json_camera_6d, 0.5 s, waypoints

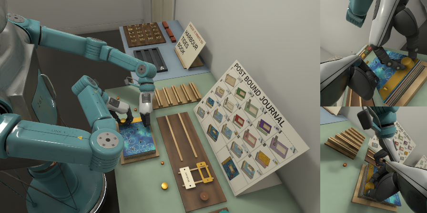R -157 59 917, 2 67 74, 100 5 -8, 15, tips 14 31 124, 22 62 125, 4 60 125. L -61 73 911, 2 81 58, -8 -58 81, 0, tips 21 -44 80, 17 -49 125, 6 -44 75. Base. Camera 781, 1 -67 -74
{"right": {"position": [-0.157, 0.059, 0.917], "rotation": [0.092, -0.738, 0.668, 0.995, 0.053, -0.078], "gripper": 0.015, "thumb": [0.014, 0.031, 0.124], "index": [0.022, 0.062, 0.125], "middle": [0.004, 0.060, 0.125]}, "left": {"position": [-0.061, 0.073, 0.911], "rotation": [-0.997, 0.058, -0.054, -0.078, -0.580, 0.811], "gripper": 0.000, "thumb": [0.021, -0.044, 0.080], "index": [0.017, -0.049, 0.125], "middle": [0.006, -0.044, 0.075]}, "base": [0.000, 0.000, 0.000]}

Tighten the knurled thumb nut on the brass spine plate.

{"right": {"position": [-0.156, 0.058, 0.916], "rotation": [0.098, -0.738, 0.668, 0.995, 0.058, -0.082], "gripper": 0.027, "thumb": [0.014, 0.024, 0.124], "index": [0.021, 0.069, 0.126], "middle": [0.004, 0.067, 0.125]}, "left": {"position": [-0.061, 0.076, 0.915], "rotation": [-0.997, 0.056, -0.056, -0.078, -0.586, 0.806], "gripper": 0.000, "thumb": [0.021, -0.044, 0.080], "index": [0.015, -0.055, 0.126], "middle": [0.006, -0.044, 0.075]}, "base": [0.000, 0.000, 0.000]}
